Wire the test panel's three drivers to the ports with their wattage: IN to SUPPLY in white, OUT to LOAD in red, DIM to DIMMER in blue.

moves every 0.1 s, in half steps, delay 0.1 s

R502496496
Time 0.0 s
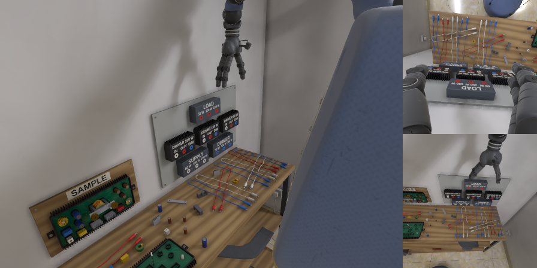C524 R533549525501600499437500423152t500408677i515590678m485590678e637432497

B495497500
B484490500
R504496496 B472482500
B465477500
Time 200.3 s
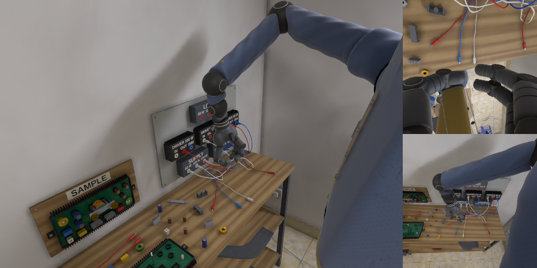C524 R527628475521598506578479559013t500482658i515517660m485517660e585488521

hold
R500508494
R502522493e490514501
R503534492
R505540490
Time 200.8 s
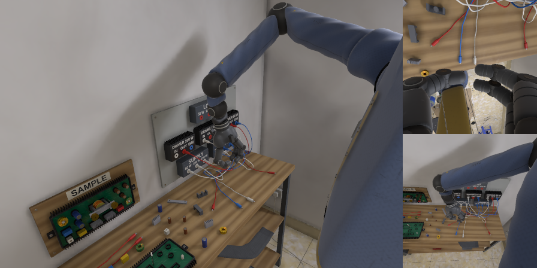C524 R527632475521597506578479558013t500482658i515517660m485517660e582490521

R507550490
R508560488
R508570488
R509578486e477556502
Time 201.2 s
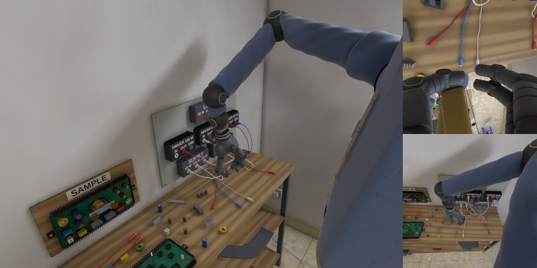C524 R528644473522597506578479558013t500482658i515517660m485517660e578500522

R510584485e476560501
R508586482e483568505
R509580483e501594513
R509572486e505590512
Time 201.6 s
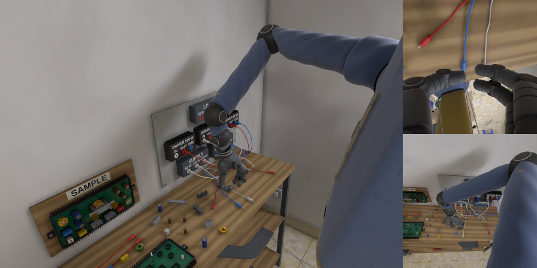C524 R530660471522597506578479558013t500482658i515517660m485517660e574510522

R509562489e503570506
R505554490e494546500
R503544492
R502532493
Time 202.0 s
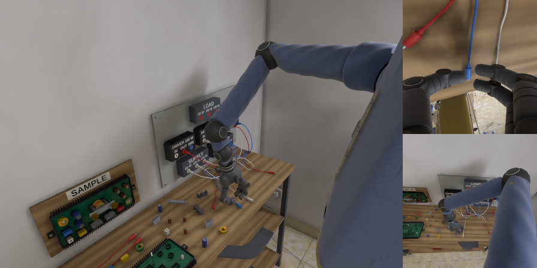C524 R531676469522597506579479558013t500482658i515517660m485517660e572527523

R500524494
R500516497e514532506
Re518528508
hold
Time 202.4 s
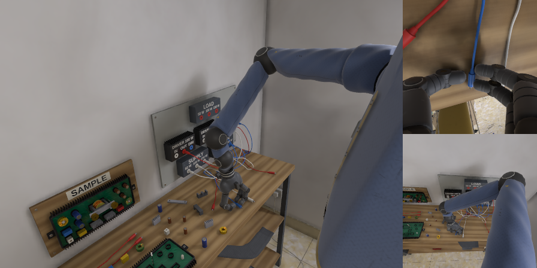C524 R531681468521598506579479558012t500482658i515517660m485517660e574532523

hold
Rt500499501
Rt500503501i500496501m500495500
Rt500504501
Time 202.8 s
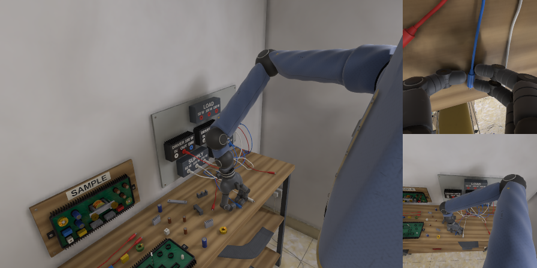C524 R531681468521598506579480558012t500482658i515517660m485517660e574532523

Rt500504500i500495500m500494499
Rt500504500i500494500m500501500
Rt500499500i500495500
Ri500498500
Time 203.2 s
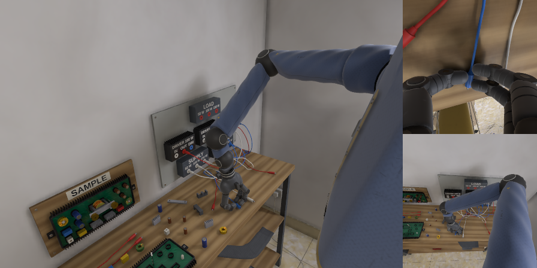C524 R531681468521598506579480558005t500486659i515512661m485514660e574532523

Rt500502498i500498498m500495498
hold
hold
R502486496t500503499i500498499
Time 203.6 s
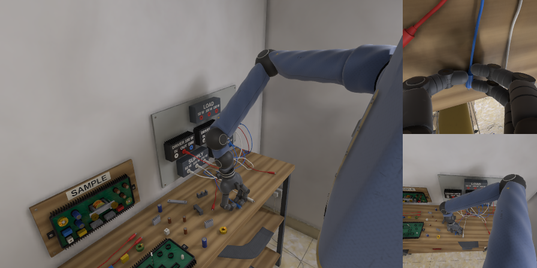C524 R531681468521598506579479558004t500485658i515511660m485513660e574532523

R504472496
R506454495500502500500t500504498i500497498m500496498
R507440493500506500500t500505497m500495498
R513424491500514500500
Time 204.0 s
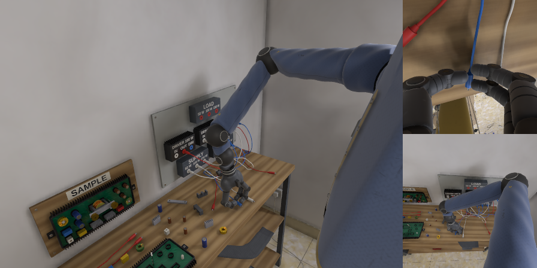C524 R532675468521598506579480557004t500485658i515511660m485513660e577527524

R520410487500520500500e535444511
R526396484500524500500t500506497i500496498m500494498e545434513
R529386481499526499500e559436516
R533382480497530500500t500507496i500495498m500493497e569436515
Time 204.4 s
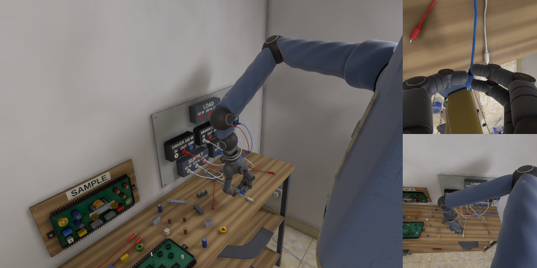C524 R536658466521598503586480547004t500485658i515510660m485513660e583517526

R535384479497532500500e572434513
R533382480499536499500t500509495i500494497m500492496e572432510
R533384480499538499500e575440507
R529382481497540500500e585444506
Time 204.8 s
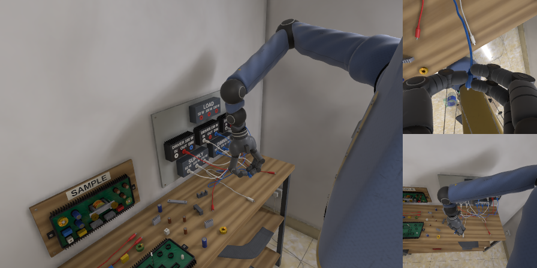C524 R544630461519598497596482522003t500486659i515510660m485513660e602499529

R529384484499544501500t500510494i500493496m500491495e590446503
R526388487499550501500e589456499
R522392488497556500500e595458499
R513402496499564501500t500511494i500492496m500490495
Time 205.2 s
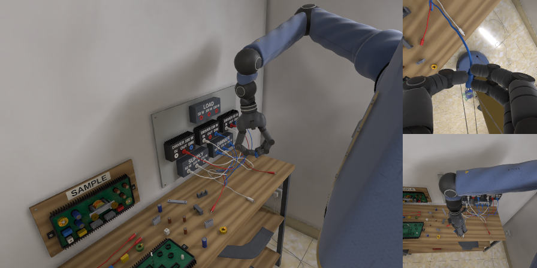C524 R549608459516598491598484493003t500486659i515510660m485513660e616490529

R503412503499570501500t500512493i500491495
R490434512499574501500
R475456523500578503500t500513492i500490494m500488494e561498498
R461482531501578504500e543484493
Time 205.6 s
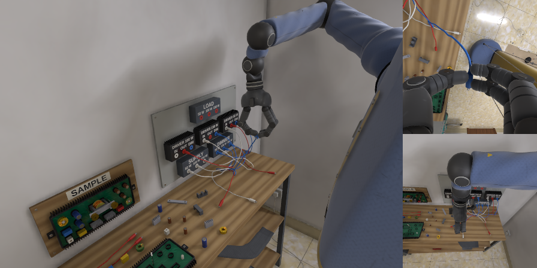C524 R549589461506599484579485440003t500486659i515510660m485513660e636485528

R450500538501576504500e526494495
R443520542503572503500t500514491i500489494m500487493e505518506
R437536547503568503500e490530510
R433546548504564504500t500515490i500489493m500486493e480530511
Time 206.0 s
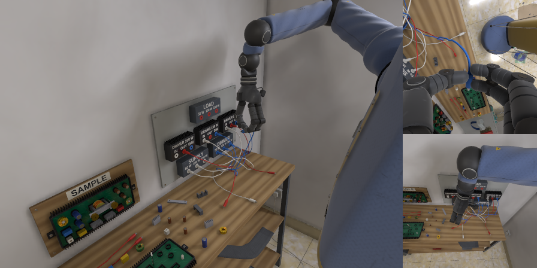C524 R540590468497599485541487410003t500486659i515510660m485513660e637484528

R432554550504560504500e468534510
R430556551504556504500e463534510
R430560551504554502500t500517489i500488492m500485492
R429562552504554502500
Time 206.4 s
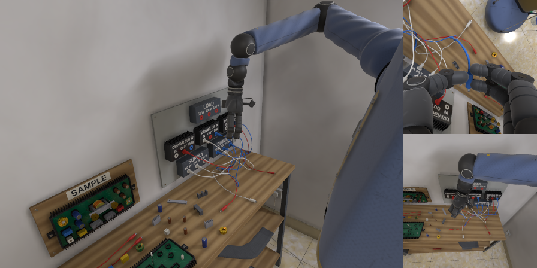C524 R525602480490599489497489401002t500486659i515509660m485512660e629490530

R426564552506552503500
R427564554506550503500t500518488i500486491m500484491e440538503
R429560552504546502500e438534500
R433552548504542502500e442532499
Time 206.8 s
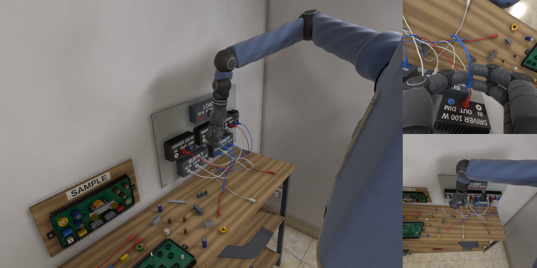C524 R509616493488599496459491409002t500486659i515509660m485513660e616497531

R440544544506536503500t500519487i500485491m500483490e449534498
R450532538504526502500e463542501
R458522531503516503500t500520486i500484490m500482490
R469514523
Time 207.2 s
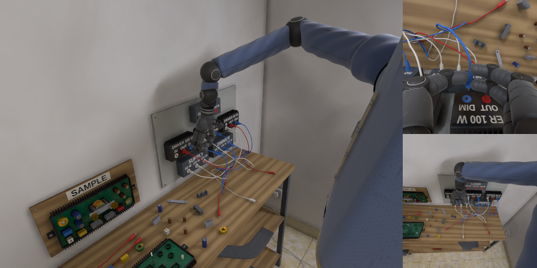C524 R495626504488599501435493424002t500486659i515509660m485513660e603505531

R478508515
R488502505t500521485i500483489m500481489
R496498498
Rt500522484m500480488
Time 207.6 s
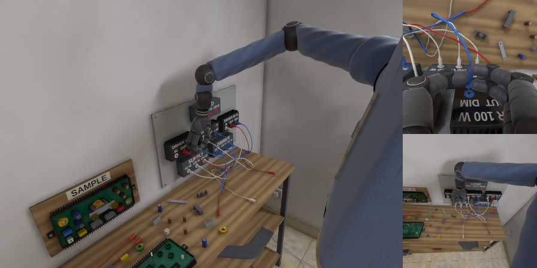C524 R491628508487599502434493425002t500486659i515509660m485512661e601506530

hold
hold
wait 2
R499498499
R497500500501498499500
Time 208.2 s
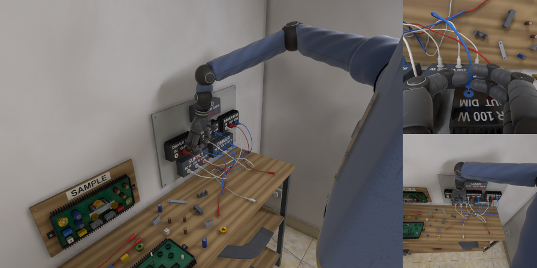C524 R491628507486599502434493425002t500486659i515509660m485512661e601506530

R494500500
R493500501500498500500
R494500503500498500500
R494502503500498500500
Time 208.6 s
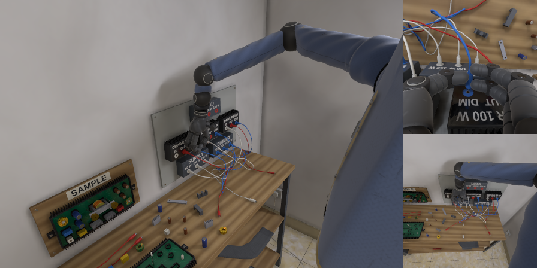C524 R489629509487599502435493424002t500486659i515509660m485512661e599507530

R494500503500498500500
R494498503
R493496501
R491494503
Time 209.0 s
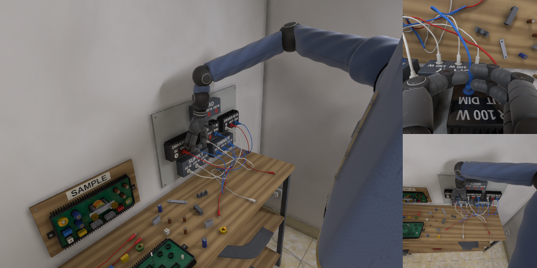C524 R488630510487599502436493423002t500486659i515509660m485512661e598507530

R493492504
R491490505
R488488505
R487488507
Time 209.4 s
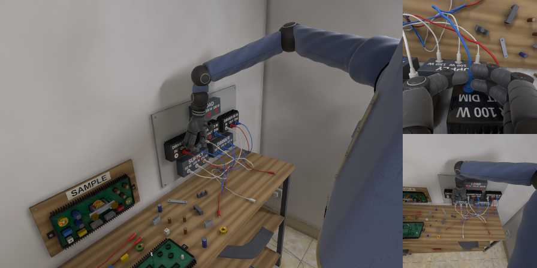C524 R487629511487599502436493423002t500486659i515509660m485513661e597507530

R487490507
R487490507t500523483i500482488m500479487
R486490508
R481490512
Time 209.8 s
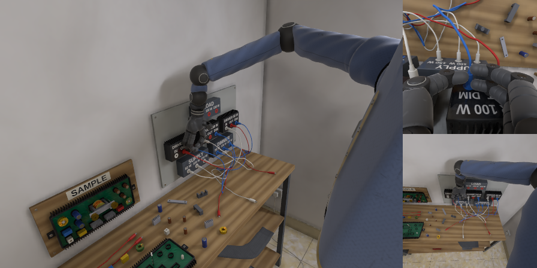C524 R486629511488599501436493423002t500486660i515509660m485512661e596507529

R480490513
R499500499500500500500
hold
hold
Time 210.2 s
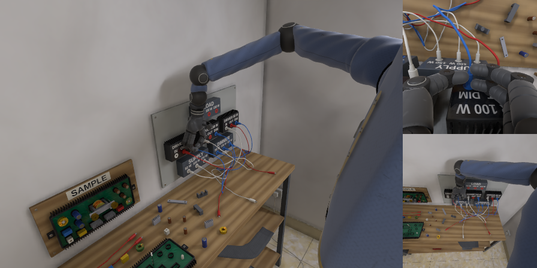C524 R486629511488599501436493423002t500487659i515509660m485512661e596508529

hold
hold
hold
R500496497
hold
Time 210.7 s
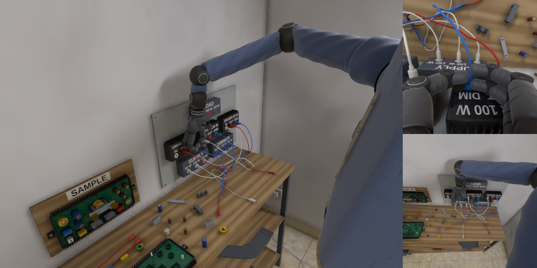C524 R486629511488599501436493423002t500486659i515509660m485512661e596508529

hold
hold
hold
R502496496
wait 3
Rt500522484i500483489m500480488
Rt500514490i500491493m500488492
Rt500502497i500502498m500499497
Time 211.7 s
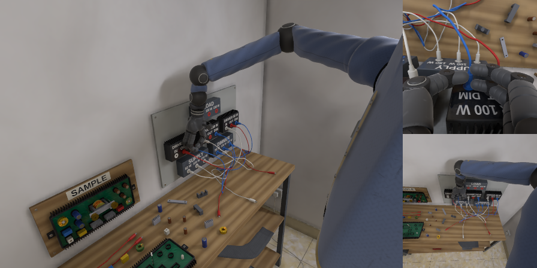C524 R486629511488599501436493423002t500486659i515509660m485512661e596508529

Rt500495499i500507500m500504499
Ri500508500m500505499
Rt500494500i500507501
Rt500498500i500503500
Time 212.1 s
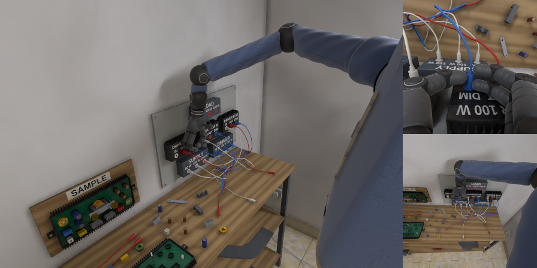C524 R487629511488599501436493423011t500482658i515516660m485516660e597508530

hold
R502494496i500499500m500499500
R506484492m500499500
R515476486500496500500
R525472477500484500500
